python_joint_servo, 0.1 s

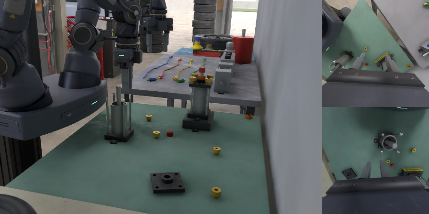R joints -21 32 21 111 -31 56 49, 350 -8 204, -1 1 -100, -22 98 1, 25. L joints 17 -6 7 118 -21 65 -41, 312 316 273, 0 0 -100, 63 77 0, 60. Torso joints 538. Base. Camera 814 -864 473, -36 88 -33, 92 38 3
right.servo_j([-0.367, 0.560, 0.359, 1.942, -0.546, 0.983, 0.858])
right.gripper.move(0.025)
left.servo_j([0.296, -0.099, 0.117, 2.067, -0.369, 1.132, -0.715])
left.gripper.move(0.060)
torso.move(0.538)
base.move(0.000, 0.000, 0.000)

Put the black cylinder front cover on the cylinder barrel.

right.servo_j([-0.248, 0.615, 0.319, 1.901, -0.613, 0.933, 0.672])
right.gripper.move(0.065)
left.servo_j([0.296, -0.098, 0.118, 2.068, -0.369, 1.132, -0.714])
